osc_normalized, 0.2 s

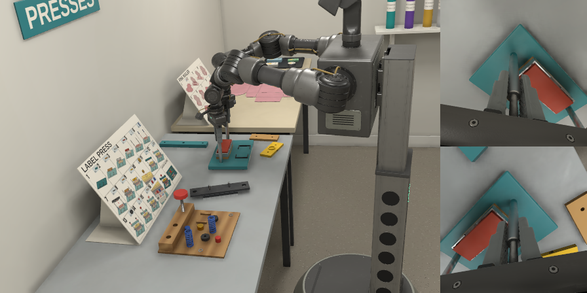R 649 -210 918, 0 0 -100, -31 -95 0, 15. L 604 -15 919, 0 0 -100, 69 -72 0, 15. Base. Camera -193 1670 1759, 39 -82 -43, -92 -38 -9

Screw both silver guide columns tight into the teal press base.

[0.000, 0.000, 0.000, 0.001, -0.001, 0.009, 0.54, -0.005, -0.003, 0.000, 0.000, 0.001, 0.011, 0.45, 0.000, 0.000, 0.000]
